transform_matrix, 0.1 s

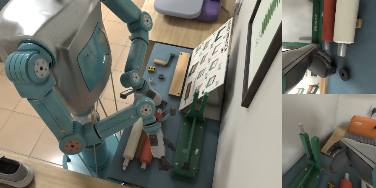R 485 -216 138, 54 11 -83, 8 -99 -8, 53, tips 15 13 124, 21 80 125, 4 81 125. L 356 105 20, 13 54 -83, -92 38 10, 21, tips 15 -27 124, 21 -64 125, 4 -63 125. Base. Camera 506 -688 1145, -17 57 -80, 96 29 0
right matrix: 0.837 0.079 0.541 0.485 0.020 -0.993 0.114 -0.216 0.547 -0.085 -0.833 0.138; gripper: 0.053; thumb: 0.015 0.013 0.124; index: 0.021 0.080 0.125; middle: 0.004 0.081 0.125
left matrix: -0.374 -0.918 0.132 0.356 -0.752 0.383 0.537 0.105 -0.543 0.101 -0.833 0.020; gripper: 0.021; thumb: 0.015 -0.027 0.124; index: 0.021 -0.064 0.125; middle: 0.004 -0.063 0.125
base: 0.000 0.000 0.000

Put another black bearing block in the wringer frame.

right index: 0.021 0.081 0.125
left gripper: 0.005; thumb: 0.017 -0.048 0.118; index: 0.020 -0.052 0.121; middle: 0.004 -0.055 0.123
